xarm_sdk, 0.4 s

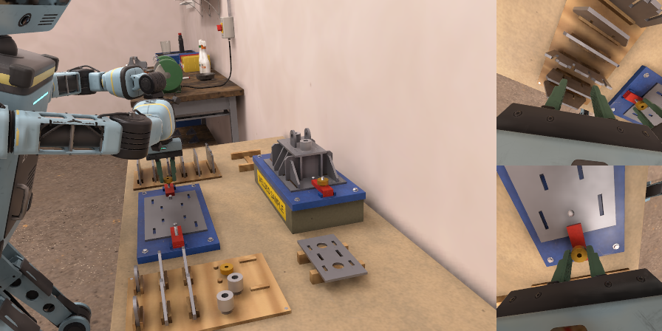R 429 166 63, 0 0 -100, -100 1 0, 28. L 427 381 128, 0 -1 -100, 26 -96 1, 46. Base. Camera 411 -1134 536, 20 92 -33, 97 -24 -7
right.set_servo_cartesian([428.7, 166.3, 63.1, -179.8, 0.1, -90.8])
right.set_gripper_position(218)
left.set_servo_cartesian([426.7, 381.4, 128.4, 179.6, 0.2, 15.2])
left.set_gripper_position(352)
base.move(0.0, 0.0, 0.0)

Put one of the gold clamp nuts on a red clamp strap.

right.set_servo_cartesian([428.9, 166.7, 51.6, -179.8, 0.1, -90.8])
right.set_gripper_position(0)
left.set_servo_cartesian([427.0, 381.4, 128.0, 179.6, 0.2, 15.2])
base.move(0.1, 0.1, 0.0)
